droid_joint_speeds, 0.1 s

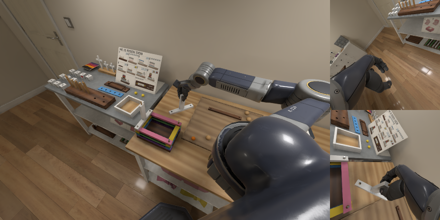R joints 86 93 -93 102 71 -55 37, 480 -425 201, 1 -1 -100, 97 -24 1, 9, tips 14 32 124, 24 55 126, 6 56 125, -10 42 56, -22 42 51. L joints 87 56 -49 118 58 -102 12, 386 410 251, 0 0 -100, -99 -17 0, 32, tips 15 -23 124, 23 -70 125, 7 -70 125, -10 -40 66, -22 -39 59. Torso joints 609. Base. Head -34 46. Camera 99 -46 651, 57 -39 -72, -56 -83 0

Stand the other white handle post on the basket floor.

[0.41, -0.03, 0.34, 0.56, 0.85, -0.03, -1.32, 1.00, 0.000, 0.000, 0.000, 0.000, 0.000, 0.000, 0.000, 0.000, 0.000, 0.000, 0.000, 0.000, 0.000, 0.000, 0.000, 0.03, -0.07, -0.06, 0.02, -0.06, 0.04, -0.04, 0.66, 0.000, 0.000, 0.000, 0.000, 0.000, 0.000, 0.000, 0.000, 0.000, 0.000, 0.000, 0.000, 0.000, 0.000, 0.000, 0.023, 0.000, 0.000, 0.00, 0.00, 0.00]
